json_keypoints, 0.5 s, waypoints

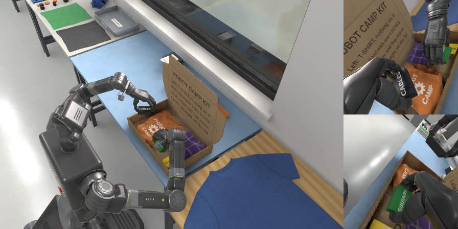R 445 5 97, -5 7 -100, -3 100 7, 65, tips 16 8 124, 21 87 126, 4 87 125, -12 87 122, -27 84 109. L 466 186 211, 4 -8 -100, -82 57 -8, 70, tips 15 -7 125, 21 -91 126, 5 -92 125, -12 -88 122, -27 -89 109. Base. Camera -56 -815 1385, 39 55 -74, 82 -57 1
{"right": {"points": [450.5, -2.8, 216.3, 445.9, -36.7, 93.8, 443.3, 47.6, 99.7], "thumb": [15.8, 7.6, 124.5], "index": [21.0, 87.2, 125.6], "middle": [4.2, 87.1, 125.1], "ring": [-12.2, 87.3, 121.9], "little": [-27.5, 83.5, 109.3]}, "left": {"points": [461.0, 196.3, 330.8, 429.5, 212.2, 207.6, 503.1, 160.8, 215.0], "thumb": [15.2, -6.9, 124.5], "index": [21.1, -91.5, 125.8], "middle": [4.6, -92.3, 125.2], "ring": [-12.5, -88.0, 121.7], "little": [-27.2, -88.8, 109.3]}, "base": [0.0, 0.0, 0.000]}

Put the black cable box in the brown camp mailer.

{"right": {"points": [445.9, 2.9, 176.2, 441.0, -23.6, 54.2, 438.9, 45.7, 59.0], "thumb": [16.7, 26.6, 122.5], "index": [20.8, 77.0, 125.3], "middle": [4.3, 81.0, 124.3], "ring": [-12.0, 85.8, 121.9], "little": [-27.5, 84.0, 109.2]}, "left": {"points": [461.1, 196.3, 330.9, 435.7, 207.9, 208.3, 497.0, 165.1, 214.5], "thumb": [15.6, -22.1, 123.6], "index": [20.6, -80.7, 126.4], "middle": [4.9, -87.4, 125.2], "ring": [-12.4, -87.7, 121.7], "little": [-27.7, -90.1, 108.4]}}
